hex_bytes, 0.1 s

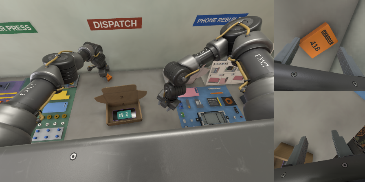R 166 609 241, 0 100 0, 75 0 -66, 51. L -253 684 546, -3 98 17, -8 -18 98, 80. Base. Head -6 60. Camera 731, 0 87 50, 100 0 0

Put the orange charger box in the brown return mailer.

8008008008008008008A08048067FB80375064941E800800800800800
